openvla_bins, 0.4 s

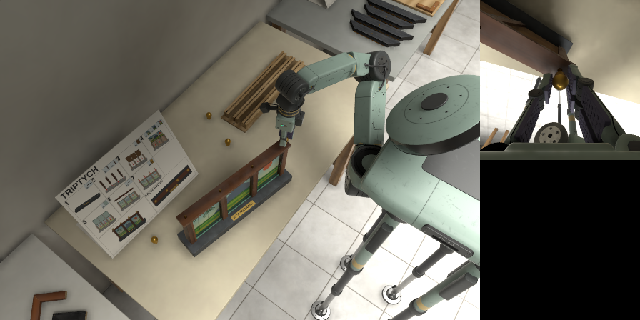R 143 -71 1344, 1 52 85, 34 -81 49, 21. Base. Camera 1360, 0 -53 -85

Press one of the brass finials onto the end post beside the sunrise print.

127 131 133 128 127 129 25 128 128 128
